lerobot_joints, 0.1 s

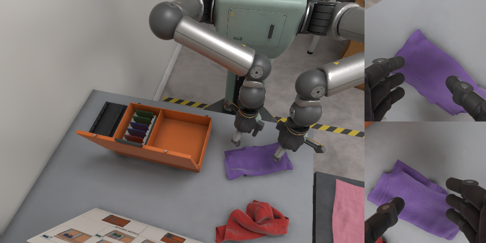R joints 117 4 -109 97 -69 24 29, 479 41 100, 0 1 -100, -90 44 0, 53, tips 0 -36 145, 23 35 147, 0 35 147, -23 34 147. L joints 119 35 -114 108 -77 21 -48, 508 180 105, -1 0 -100, 88 -47 -1, 53, tips 0 36 145, 23 -34 147, 0 -35 147, -23 -34 146. Torso joints 592. Base. Camera 959 26 896, -51 -23 -83, -29 95 -9
{"right_j1.pos": 117.3, "right_j2.pos": 4.4, "right_j3.pos": -108.6, "right_j4.pos": 97.1, "right_j5.pos": -69.4, "right_j6.pos": 24.5, "right_j7.pos": 29.1, "right_grip.pos": 42, "right_thumb_x.pos": 0.0, "right_thumb_y.pos": -36.5, "right_thumb_z.pos": 145.2, "right_index_x.pos": 23.0, "right_index_y.pos": 34.6, "right_index_z.pos": 146.8, "right_middle_x.pos": 0.0, "right_middle_y.pos": 34.5, "right_middle_z.pos": 146.9, "right_ring_x.pos": -23.0, "right_ring_y.pos": 34.4, "right_ring_z.pos": 146.7, "left_j1.pos": 119.1, "left_j2.pos": 34.7, "left_j3.pos": -113.8, "left_j4.pos": 107.8, "left_j5.pos": -76.8, "left_j6.pos": 20.7, "left_j7.pos": -47.8, "left_grip.pos": 42, "left_thumb_x.pos": 0.0, "left_thumb_y.pos": 36.2, "left_thumb_z.pos": 145.1, "left_index_x.pos": 23.0, "left_index_y.pos": -34.4, "left_index_z.pos": 147.0, "left_middle_x.pos": 0.0, "left_middle_y.pos": -34.6, "left_middle_z.pos": 146.6, "left_ring_x.pos": -23.0, "left_ring_y.pos": -34.4, "left_ring_z.pos": 146.4, "t1.pos": 591.9, "forward.pos": 0.0, "left.pos": 0.0, "turn_left.pos": 0.0}

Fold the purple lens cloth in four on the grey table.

{"right_j1.pos": 116.2, "right_j2.pos": 4.1, "right_j3.pos": -107.2, "right_j4.pos": 97.4, "right_j5.pos": -70.7, "right_j6.pos": 23.5, "right_j7.pos": 37.2, "right_grip.pos": 43, "right_thumb_x.pos": 0.0, "right_thumb_y.pos": -36.9, "right_thumb_z.pos": 145.3, "right_index_x.pos": 23.0, "right_index_y.pos": 34.7, "right_index_z.pos": 146.8, "right_middle_x.pos": 0.0, "right_middle_y.pos": 34.9, "right_middle_z.pos": 147.0, "right_ring_x.pos": -23.0, "right_ring_y.pos": 34.8, "right_ring_z.pos": 146.7, "left_j1.pos": 118.2, "left_j2.pos": 31.8, "left_j3.pos": -114.3, "left_j4.pos": 104.9, "left_j5.pos": -75.6, "left_j6.pos": 20.8, "left_j7.pos": -55.7, "left_grip.pos": 42, "left_thumb_x.pos": 0.0, "left_thumb_y.pos": 36.3, "left_thumb_z.pos": 145.2, "left_index_x.pos": 23.0, "left_index_y.pos": -34.7, "left_index_z.pos": 147.0, "left_middle_x.pos": 0.0, "left_middle_y.pos": -34.9, "left_middle_z.pos": 146.7, "left_ring_x.pos": -23.0, "left_ring_y.pos": -34.8, "left_ring_z.pos": 146.4, "t1.pos": 591.9, "forward.pos": 0.0, "left.pos": 0.0, "turn_left.pos": 0.0}
